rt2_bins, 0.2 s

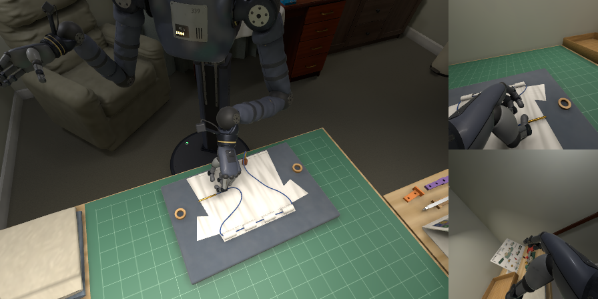R 511 -336 402, 89 41 -19, 43 -89 12, 96, tips 15 -12 123, 21 106 124, 4 106 125, -13 107 122, -28 104 102. L 510 187 87, 34 -35 -87, -73 -68 -2, 6, tips 18 -32 106, 18 -62 108, 6 -43 74, -10 -40 66, -21 -39 59. Base. Camera 906 328 817, -59 -16 -79, -26 97 0

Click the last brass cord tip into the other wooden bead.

0 128 128 128 128 128 128 0 128 128 128 128 128 128 128 128 128 128 128 128 128 128 128 131 127 109 129 132 117 240 128 128 128 128 128 128 128 128 128 128 128 128 128 128 128 128 128 128
